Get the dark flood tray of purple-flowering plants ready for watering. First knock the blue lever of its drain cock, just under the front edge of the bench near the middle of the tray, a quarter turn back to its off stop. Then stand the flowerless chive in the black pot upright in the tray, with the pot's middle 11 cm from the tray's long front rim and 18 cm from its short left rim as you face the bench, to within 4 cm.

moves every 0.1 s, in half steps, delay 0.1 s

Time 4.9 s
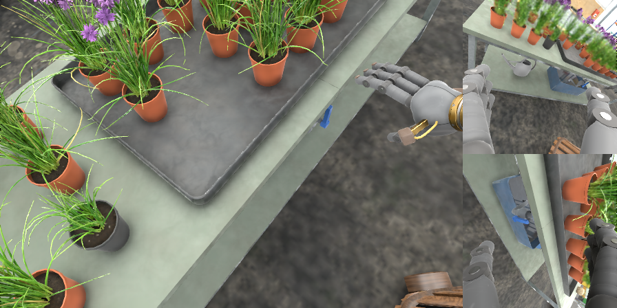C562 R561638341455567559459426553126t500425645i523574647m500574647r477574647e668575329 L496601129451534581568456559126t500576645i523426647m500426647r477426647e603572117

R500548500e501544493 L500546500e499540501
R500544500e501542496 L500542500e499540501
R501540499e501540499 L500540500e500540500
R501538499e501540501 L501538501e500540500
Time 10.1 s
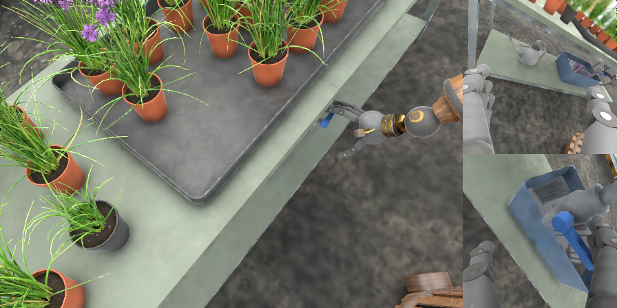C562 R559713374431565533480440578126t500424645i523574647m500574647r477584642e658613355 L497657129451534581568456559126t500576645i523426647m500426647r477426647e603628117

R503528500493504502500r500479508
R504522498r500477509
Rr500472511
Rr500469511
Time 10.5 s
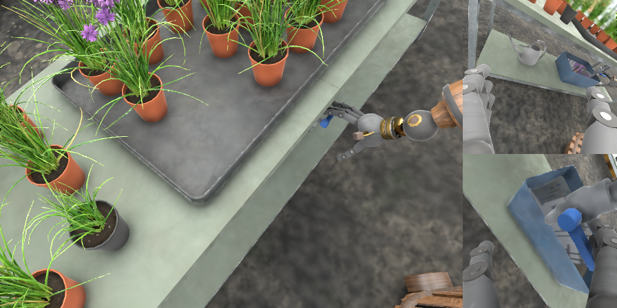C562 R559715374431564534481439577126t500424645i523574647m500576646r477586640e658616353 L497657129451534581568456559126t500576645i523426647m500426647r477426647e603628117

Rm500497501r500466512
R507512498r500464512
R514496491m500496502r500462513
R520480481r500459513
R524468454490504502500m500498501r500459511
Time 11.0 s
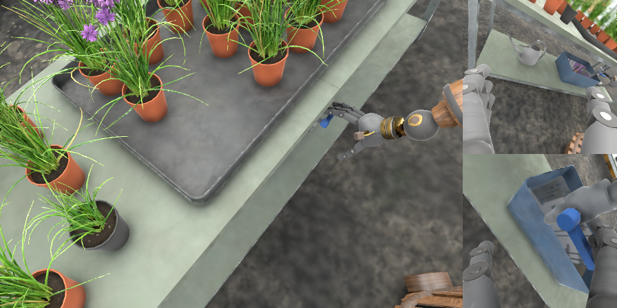C562 R560713374431565533480440577126t500424645i523574647m500574647r477582643e659611356 L496657129451534581568456559126t500576645i523426647m500426647r477426647e603629117

R518460427489504503500m500501500r500462509
R495458417489504506500r500480504
R471458413489504506500m500501499r500517497
R457460414489504503500r500527494
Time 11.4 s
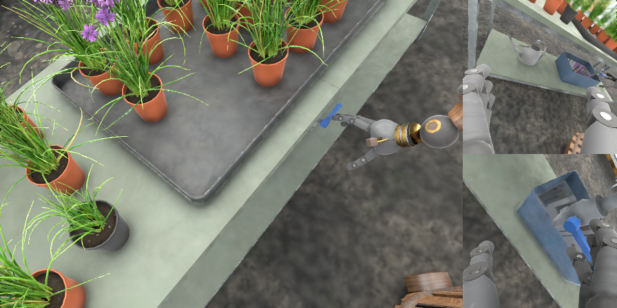C562 R561704358430565531484444581126t500424645i523574647m500574647r477545653e663609356 L497657129451534581568456559126t500576645i523426647m500426647r477426647e603629117

R452460417489502503500r500525494
R449460420489500503500r500514495
R449460420490500502500
R449458420490500502500
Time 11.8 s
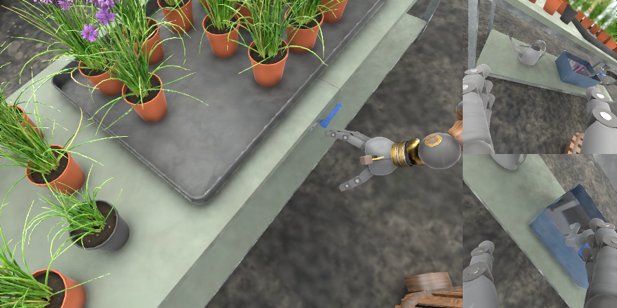C562 R550695339429566526486451586126t500425645i523574647m500574646r477572647e663619348 L496657129451534581568456559126t500576645i523426647m500426647r477426647e603628117

R449456423489500503500
R449454423489500503500
R448454424489500503500
R448450427487500505500
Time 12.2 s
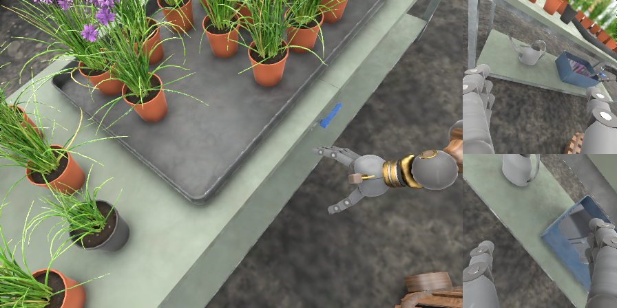C562 R539685321428566521488458590126t500424645i523574647m500574646r477574647e660633334 L496657129451534581568456559126t500576645i523426647m500426647r477426647e603628117

R448448430487502505500
R448444433489502503500
R445440436487502505500
R443438441489502506500
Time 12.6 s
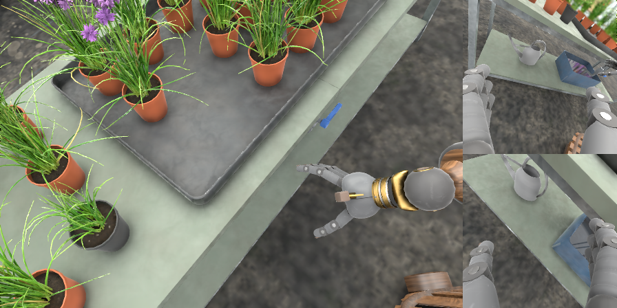C562 R527673306426566516490466593126t500424645i523574647m500574646r477574646e651646316 L496657129451534581568456559126t500576645i523426647m500426647r477426647e603628117

R441438446489502506500
R437438450488502508500
R432438456486502506500
R425442466486502506500
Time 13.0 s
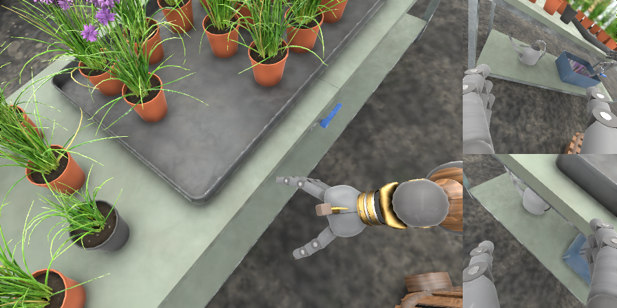C562 R513659294423563512493474596126t500424645i523574647m500574646r477574646e634653299 L496657129451534581568456559126t500576645i523426647m500426647r477426647e603628117

R417448475488502508500
R412452484489504506500
R410454488489504506500
R408456494489502506500
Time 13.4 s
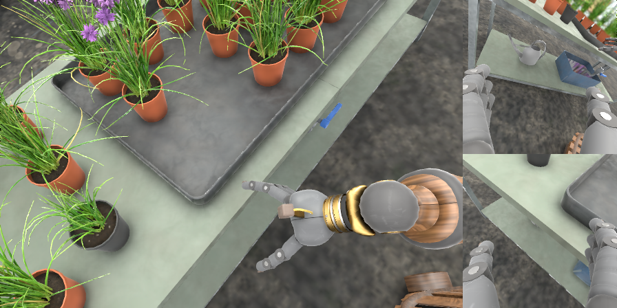C562 R494648288421561508497483598126t500424645i523574647m500574646r477574646e613652293 L496657129451534580568456559126t500576645i523426647m500426647r477426647e603628117

R407458501489502506500
R407458504489504506500
R408458505489504506500
R407462504489502506500
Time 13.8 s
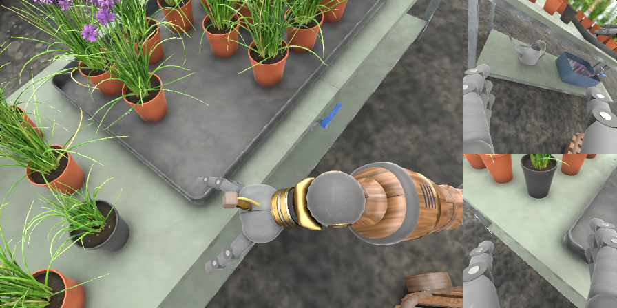C562 R472638288418558505500491600126t500424645i523574647m500574646r477574646e592646294 L496657129451534580568456559126t500576645i523426647m500426647r477426647e603628117

R407468504489502506500
R414478502492502506500
R428490501494500503500
R446504499496500502500
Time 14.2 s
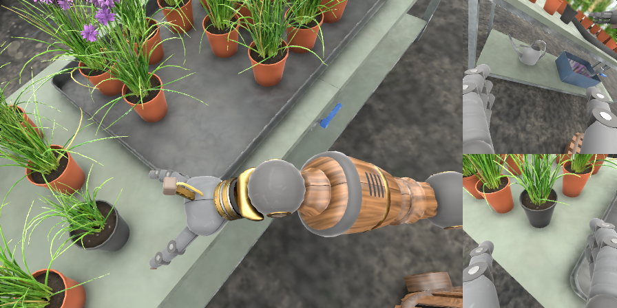C562 R452632289416555502501499600126t500424645i523574647m500574646r477574646e576638294 L496657129451534580568456559126t500576645i523426647m500426647r477426647e603628117

R465510500
R483508501
hold
hold
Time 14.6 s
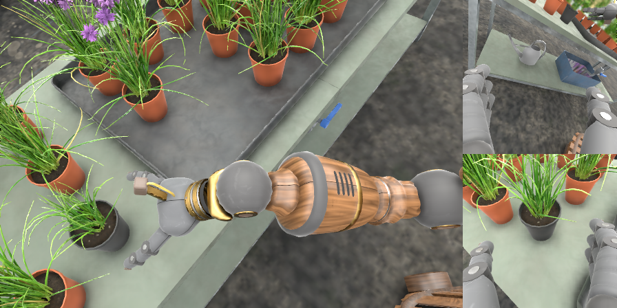C562 R445634289416555501501500600126t500424645i523574647m500574646r477574646e573635293 L496657129451534581568456559126t500576645i523426647m500426647r477426647e603628117

hold
R480510501
R460524502t500504500i500496500m500495500r500495500
R446532502t500503502i500499501m500498501r500498501
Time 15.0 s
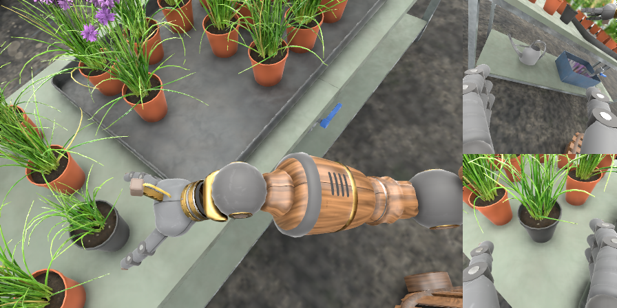C562 R441636289416554501501500600126t500425645i523573647m500572647r477573647e571633293 L496657129451534581568456559126t500576645i523426647m500426647r477426647e603628117

R442536504t500507502i500497501m500496501r500497501
R443536502t500504500i500496500m500495500r500496500
R450532500t500507499i500492500m500492500r500492500
R459526500t500508498i500491499m500492499r500491499
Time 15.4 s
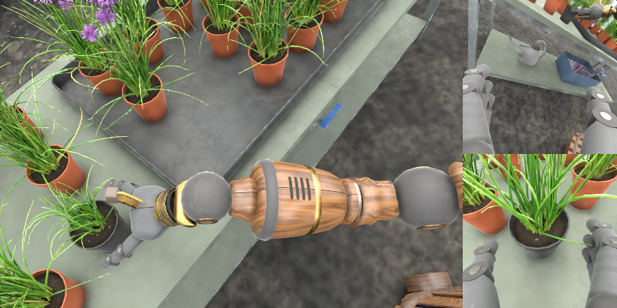C562 R428644289416555501501500600116t500432646i523567648m500566647r477566647e562626291 L496657129451534581568456559126t500576645i523426647m500426647r477426647e603628117

R466522501t500500499i500501500m500501500r500501500
R472518501t500498499i500500499m500499499r500500499
R477514501t500505500i500493500m500491500r500492500
R487508502t500511499i500490499
